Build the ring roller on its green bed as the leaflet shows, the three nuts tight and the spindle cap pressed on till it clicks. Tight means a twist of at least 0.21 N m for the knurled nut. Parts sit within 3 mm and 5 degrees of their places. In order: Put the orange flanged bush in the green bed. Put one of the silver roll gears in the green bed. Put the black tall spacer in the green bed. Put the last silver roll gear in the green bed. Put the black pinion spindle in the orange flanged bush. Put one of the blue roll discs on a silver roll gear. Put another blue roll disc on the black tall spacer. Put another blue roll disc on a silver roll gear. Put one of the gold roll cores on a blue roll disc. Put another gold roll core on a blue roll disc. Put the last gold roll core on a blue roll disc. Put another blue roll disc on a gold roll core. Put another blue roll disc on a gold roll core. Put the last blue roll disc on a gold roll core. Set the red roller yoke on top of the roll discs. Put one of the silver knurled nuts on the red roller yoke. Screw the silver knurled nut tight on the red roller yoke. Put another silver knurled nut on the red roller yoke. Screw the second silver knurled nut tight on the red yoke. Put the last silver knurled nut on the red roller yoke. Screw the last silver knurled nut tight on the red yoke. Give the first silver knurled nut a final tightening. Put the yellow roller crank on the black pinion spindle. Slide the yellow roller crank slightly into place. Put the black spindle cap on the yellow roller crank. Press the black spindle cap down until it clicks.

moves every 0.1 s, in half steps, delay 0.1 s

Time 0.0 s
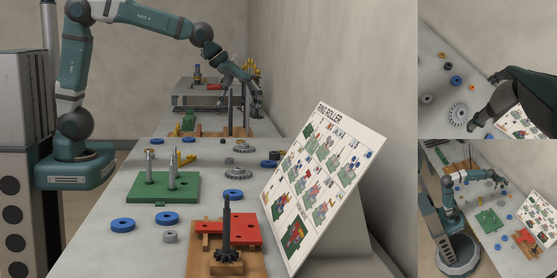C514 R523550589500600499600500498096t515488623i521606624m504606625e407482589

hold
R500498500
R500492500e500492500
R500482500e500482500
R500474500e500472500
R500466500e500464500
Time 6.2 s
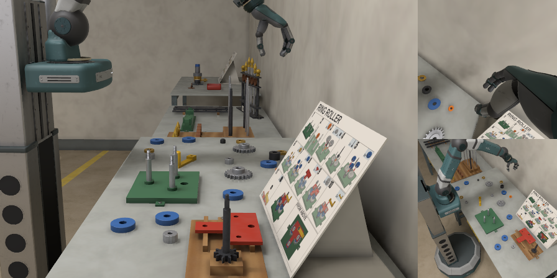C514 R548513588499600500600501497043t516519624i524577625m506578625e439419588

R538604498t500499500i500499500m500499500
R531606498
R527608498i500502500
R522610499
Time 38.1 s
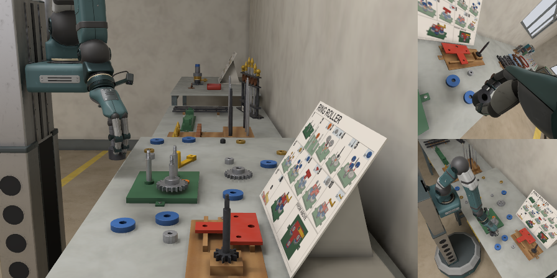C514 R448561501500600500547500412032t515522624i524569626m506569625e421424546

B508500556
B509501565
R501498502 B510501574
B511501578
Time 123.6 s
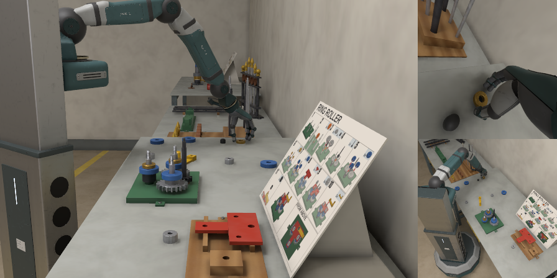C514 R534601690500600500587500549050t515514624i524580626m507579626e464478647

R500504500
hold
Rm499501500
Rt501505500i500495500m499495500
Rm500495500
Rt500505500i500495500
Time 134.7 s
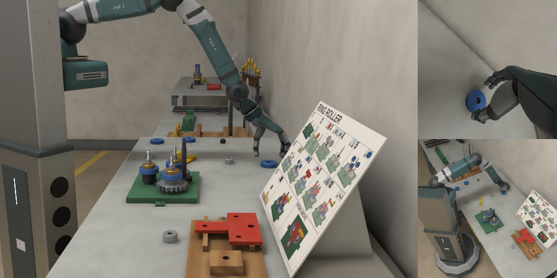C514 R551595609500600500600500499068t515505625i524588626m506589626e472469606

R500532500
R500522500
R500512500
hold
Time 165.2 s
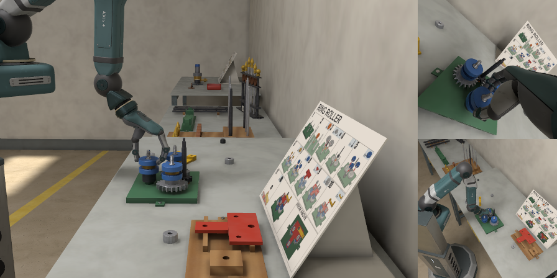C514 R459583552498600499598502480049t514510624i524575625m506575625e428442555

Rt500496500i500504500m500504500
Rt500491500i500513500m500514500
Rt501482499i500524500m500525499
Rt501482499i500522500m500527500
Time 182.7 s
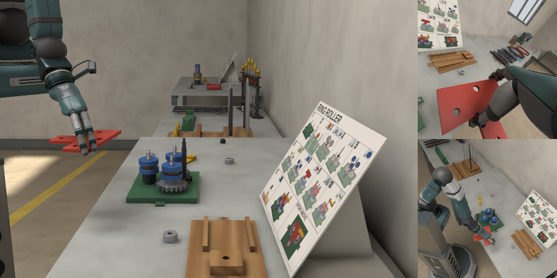C514 R432557495521597511536502407096t515495624i522611620m502617620e391421533

Rt502527501i494489503m507486503
R501494502
R501494502502500499500
hold
B501500500
B508500501
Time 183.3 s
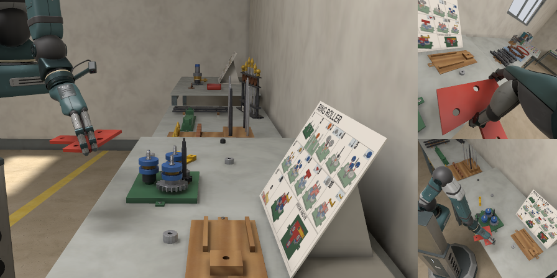C514 R432557495522597511536502407096t515495624i522612620m503617620e391421534

Ri493490502m507486502 B520500502
B534500505
B546501509
R502496503 B556501511
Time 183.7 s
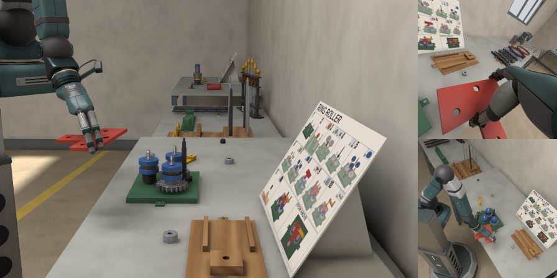C514 R436557500522597511536503407096t514495624i522612619m502618619e396421539

B562501510
B566501508
B566501509
B564501507
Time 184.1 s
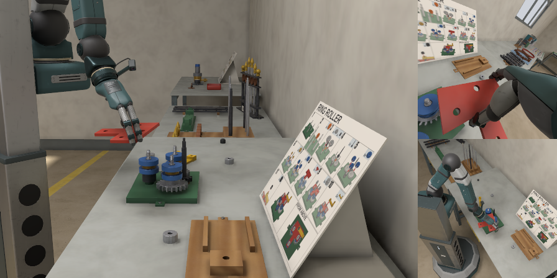C514 R455557519521597511538502407096t515495624i522612619m502618619e414422557

B558501506
B549501505
Rt503526501i493489503m507486503 B538501504
B525501502
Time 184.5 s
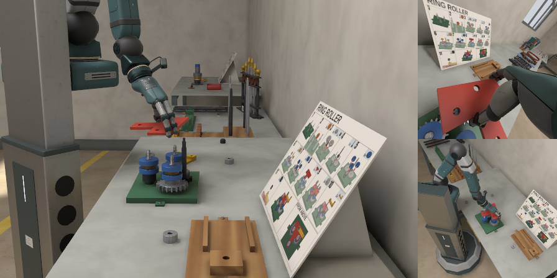C514 R473557539521597511540502408096t515495624i522613619m502618619e431422575

B512501500
hold
hold
hold
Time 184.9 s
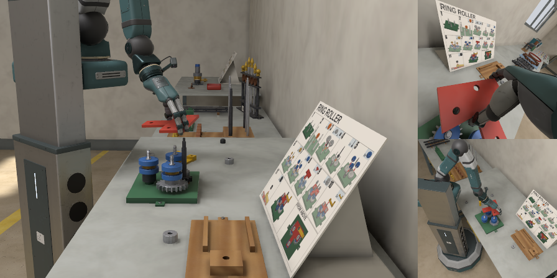C514 R478557544521597512540502408096t516495624i522613619m502618619e436422581

hold
R500502504498492504500
R498510508495486507500
R499516514493478511500t500526501
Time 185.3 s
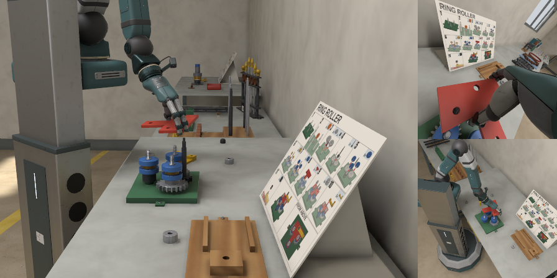C514 R477558544520597511542502409096t516496624i522613619m502618619e436422580

R501518518491476512500
R503516517492476510500
R502514515493480509500
R500510512495486507500
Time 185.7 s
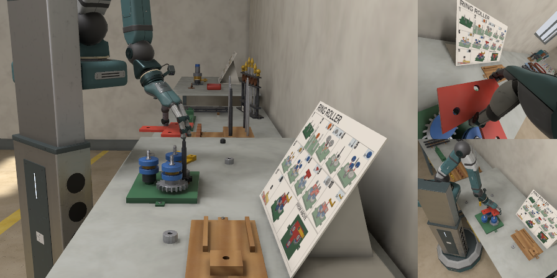C514 R477562547511599507555500417096t515495624i522613619m502618619e439424579

R501506509498490504500
R501506506
R499508503i493490503m508487503
R500510500
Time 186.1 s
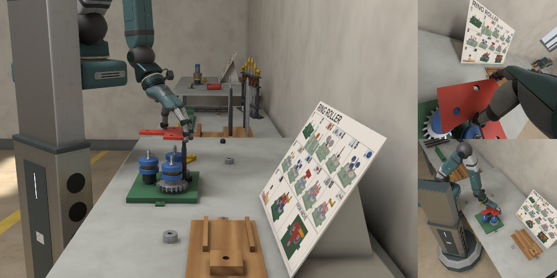C514 R477565548507600505561500421096t515495624i522613619m502618619e441426578

R500512500
R501514502
R501514502
R498514501
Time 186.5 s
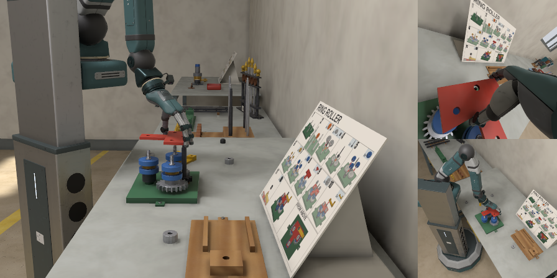C514 R477569548507600505561500421096t515496624i522613619m503619619e445430575

R498516501
R498516501
R500514500
R500508500
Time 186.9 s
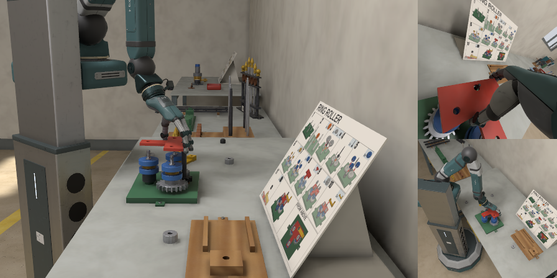C514 R477572548507600505561500421096t515496624i522613619m503619619e447433572

hold
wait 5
R498494501
hold
hold
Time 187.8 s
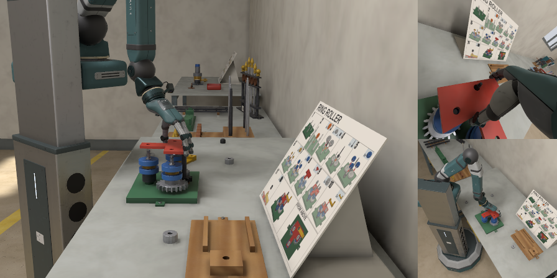C514 R477574548507600505561500421096t515496624i522613619m503619619e448434571

hold
R500498500
R502502499501500502500
R500504500
R500504500
R501502502
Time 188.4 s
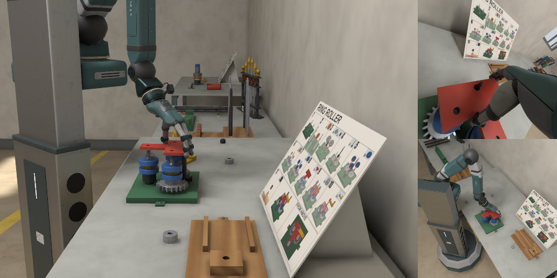C514 R477575548507600505561500421096t515496624i522613619m503619619e448435571

R501502502
R500504500
R500504500
R500502500
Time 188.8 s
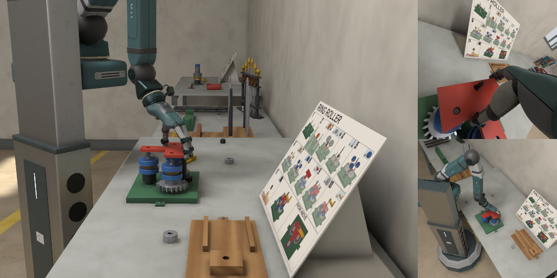C514 R477577548507600505561500421096t515496624i522613619m503619619e449436570

hold
hold
hold
R499500503
R499506503
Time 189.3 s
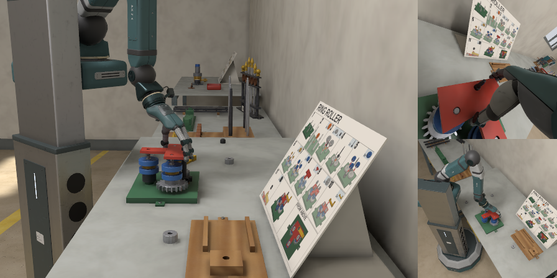C514 R477577548507600505561500421096t515496624i522613619m503619619e450437569

R500510500
R500512500
R500510500
R499508503
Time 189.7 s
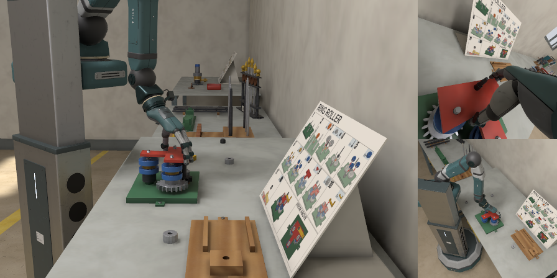C514 R477581548507600505561500421096t515496624i522613619m503619619e451441567

hold
R500498504
hold
hold
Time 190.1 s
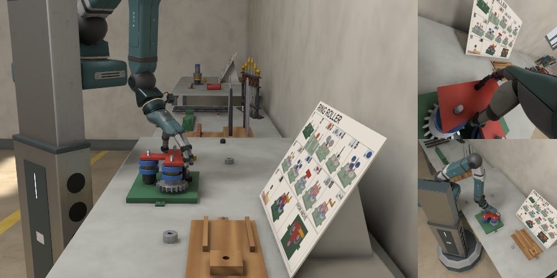C514 R477582548507600506561500421096t515496624i522614619m503619619e452441567

R499496503500500500500
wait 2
R500500500t501518502i495491503m503490502
Rt500506501i498497501m502497501
Rt500499500i500501499m500501499
R502500499t500497500i500504498m501503498
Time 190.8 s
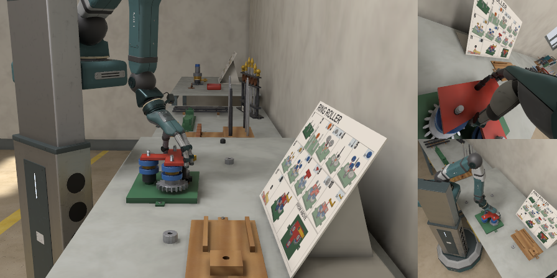C514 R477582549507600505561500421096t514496624i522614619m502619619e452442567

Rt500496500i500505496m501505496
R501494497t501483494i499513489m502511489
R501476497t504474486i499513490
R500454500t500480488i499507495m501504495
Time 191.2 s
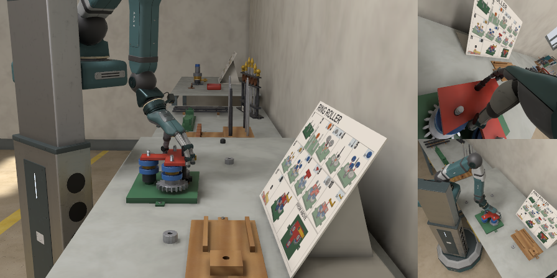C514 R478581548507600505561500421096t514489623i522620614m503625614e452441567

R498434501t502492494i500499502m501496503
R498424501t499501500i500493506m500492507
R500426500t500502501m500493506
R500438500t499502501
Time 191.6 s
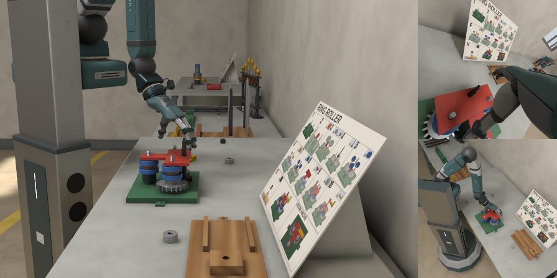C514 R477567548507600505561500421096t516471613i521624612m504625613e442427577

R501464502
R500486500
hold
R502500499
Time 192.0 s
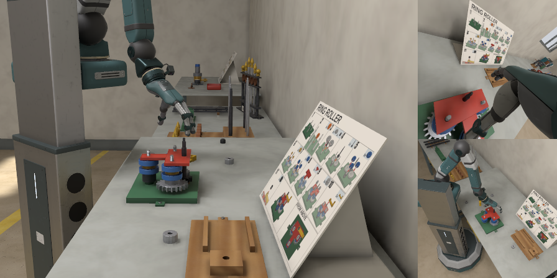C514 R477561548507600506561500421096t515472614i521621614m504622615e439423580

hold
hold
Ri500499501
Rt500503503i501496504m501497502
Rt500508506i502490508m501493506
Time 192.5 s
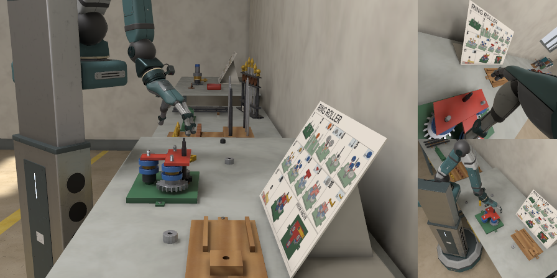C514 R478561548507600506561500421096t515473614i521621614m504622615e439423580

Rt498513507i502486508m502488508
Rt500512507i502488507m502487508
Rt501509504
Rt502504502
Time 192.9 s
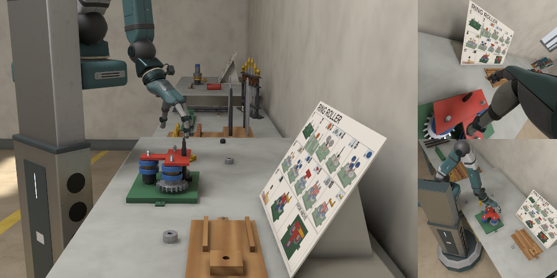C514 R478561548507600506561500421096t514486622i524607623m506609624e439423580

Rt500501501
hold
hold
R512496521498492501500t500512502i500484502m500488500
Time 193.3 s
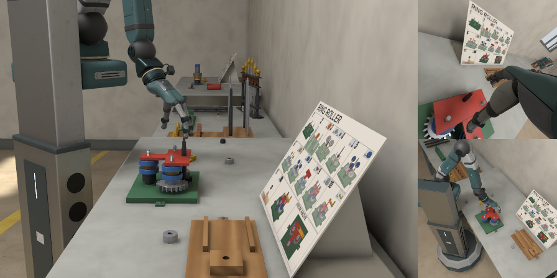C514 R478561548507600506561500421096t515488623i524606624m507607625e439423580

R525494543498484501500t500514502
R538498566498476501500t500513501i500486501m500489500
R547508577498470501500t500508500i500490500m500488500
R552524585498466501500i500491500m500488500
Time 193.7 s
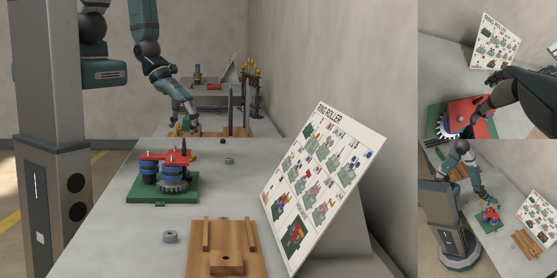C514 R483560558505600505571500429076t515500625i524590626m506594625e441422584

R554538589498466501500i500490500m500488500
R555546590498466501500t500501498i500491500m500489500
R554548591498466501500t500508499i500496499m500495499
R554548591498466501500t500511500i500497500m500495500
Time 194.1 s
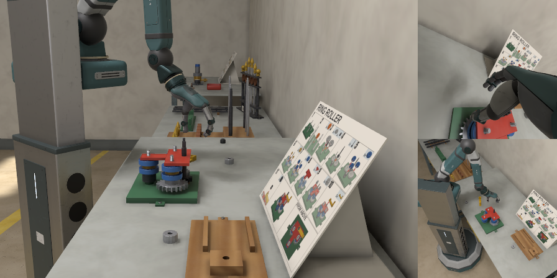C514 R493568574503600504586500448059t515505625i524578626m506579626e453428589

R554548591498466501500t500511500i500499500m500498500
R554546591498468501500t500505500i500495500m500495500
R554546591498468501500t500503500i500499500m500499500
R553548590498470501500t500507499i500496499m500496499
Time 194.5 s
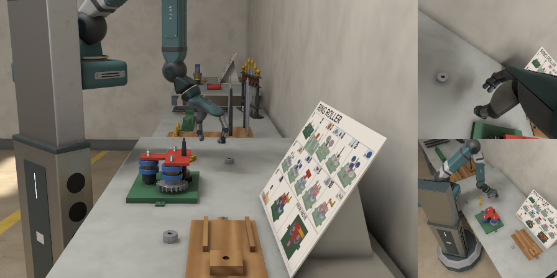C514 R504578592501600503595500470044t515515625i524575626m506575625e466436597

R552548588497470499500t500502500i500502500m500502500
R547542584497474499500
R542538575499478498500
R533530560500482500500
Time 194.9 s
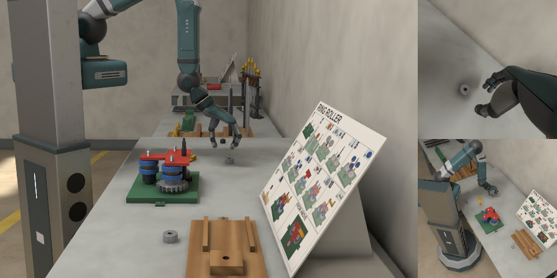C514 R515588610500600500600500491043t515518624i524576626m506576625e476448610

R525522546500486500500
R513512527
hold
R501500502
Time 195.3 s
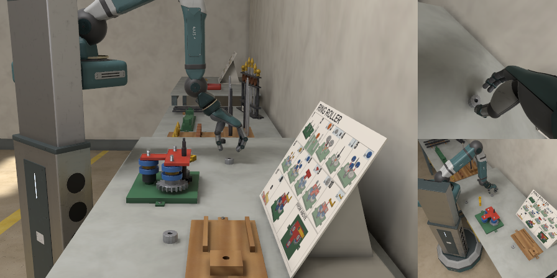C514 R518591616500600500600500497043t515518624i524576626m506577625e479451613

R500498500500500500500
hold
R500502500
R503516501
R503532501
R503542501
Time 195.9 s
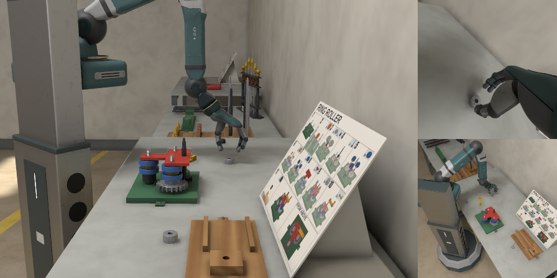C514 R518592616500600500600500497043t515518624i524576626m506577625e479452614

R503540501
R500532500
R500522500
R498512501
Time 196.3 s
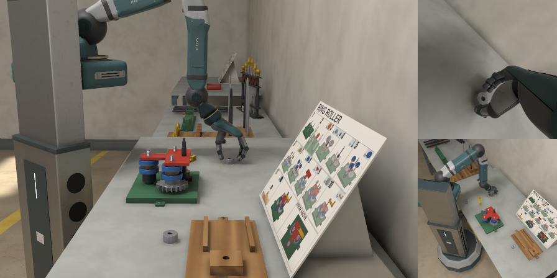C514 R519600616500600500600500497043t515518624i524576626m506577625e483459614

R500504500
hold
hold
Rt500505500i500494500m500495500
hold
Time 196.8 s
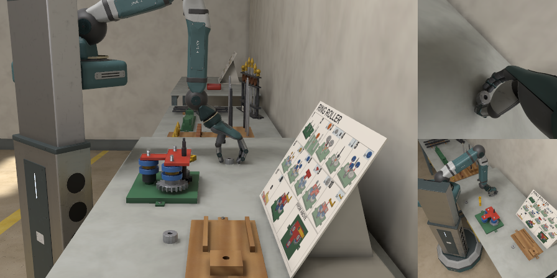C514 R519602616500600500600500497043t515518624i524576626m506577625e484461614

Rt500505500i500494500m500495500
Rt500504500i500494500m500495500
Rt500504500i500494500m500495500
Rt500505500i500494500m500495500
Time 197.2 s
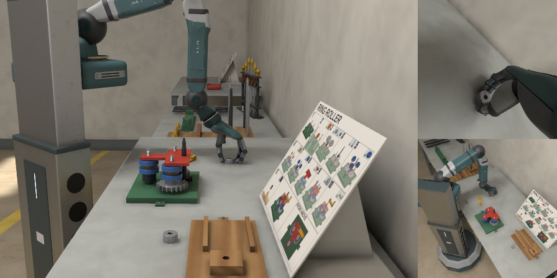C514 R519602616500600500600500497032t515523625i524569626m506571625e483461614

Rt499500500i500499500m500495500
Rm500495500
Rt500506499i499496499m500499499
Rt501513497i499493498m500497498
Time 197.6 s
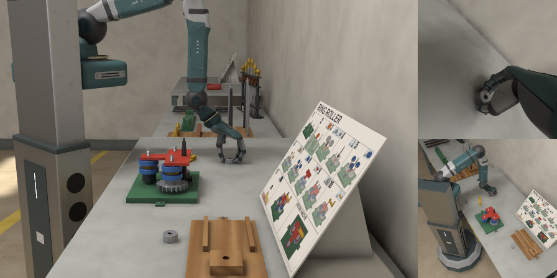C514 R519601616500600500600500497028t515523625i524566626m506566626e483461614

R500496500m500498498
R498476497t501512497m500496498
R493452488500502500500t501512497i499493498m500495498
R482436469500508500500
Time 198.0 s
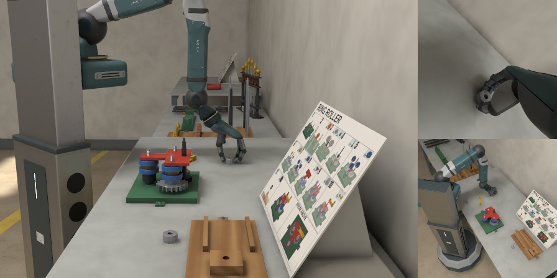C514 R519600616500600500600500497025t515526624i524565626m507567625e483459613

R472432449500514500500t502512497
R464438431500518500500t502514497i499492498m499494498
R457446419500522500500t502516496i498491498m499493498
R451450413500524500500
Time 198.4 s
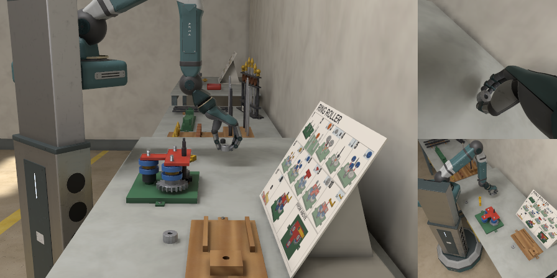C514 R512586605500600500599500487024t515526624i524565626m506566625e473444605

R453450412500526500500
R452452410500526500500i499491497
R451452408498528501500
R451452408498528501500
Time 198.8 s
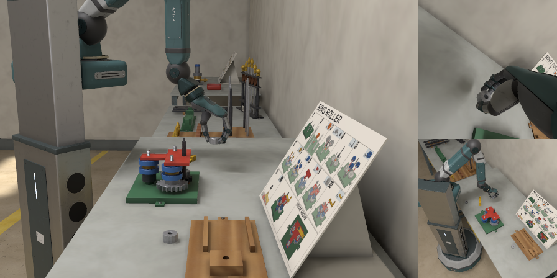C514 R504577590501600500596500471024t515526624i524565626m506566625e466437597

R451450408498528501500
R451450408498528501500
R451450408499528503500
R450454407501530502500
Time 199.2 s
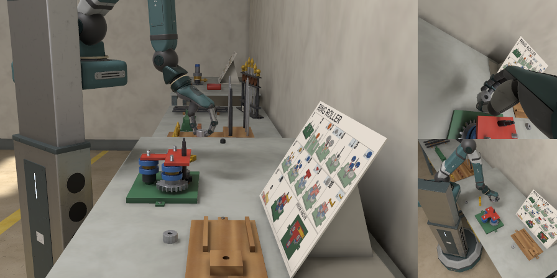C514 R493565570501600500587500450024t515526624i524564625m506566625e449425589

R450460407500530500500
R447480406498528501500
R450504407498526501500
R455534420498524501500
